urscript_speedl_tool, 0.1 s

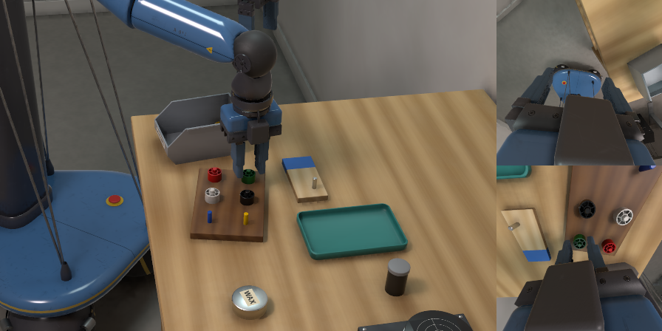R 32 858 1175, 0 100 0, -94 0 -33, 30. L 49 770 1516, 4 100 -4, -45 -2 -89, 94. Camera 902, 2 59 81, 100 -4 0

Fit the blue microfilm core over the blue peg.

speedl(in_tool([-0.084, 0.009, -0.138, 0.07, 0.13, -0.42]), a=5) # right
rq_move(173) # right
speedl(in_tool([0.000, 0.000, 0.000, 0.00, 0.00, 0.00]), a=5) # left
rq_move(0) # left
